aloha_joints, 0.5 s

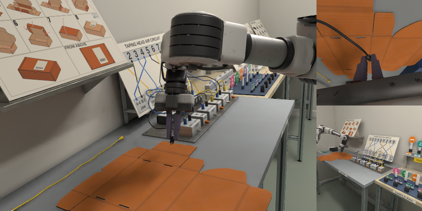R joints -60 106 99 125 89 99 13, 616 87 102, -8 43 -90, -97 -22 -2, 11. Torso joints 663. Base. Camera 219 797 458, 50 -81 -30, -86 -50 -9
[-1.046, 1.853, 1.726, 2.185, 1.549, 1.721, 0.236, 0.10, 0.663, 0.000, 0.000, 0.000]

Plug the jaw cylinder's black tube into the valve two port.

[-1.031, 1.785, 1.424, 2.076, 1.329, 1.557, 0.049, 0.00, 0.663, 0.000, 0.000, 0.000]
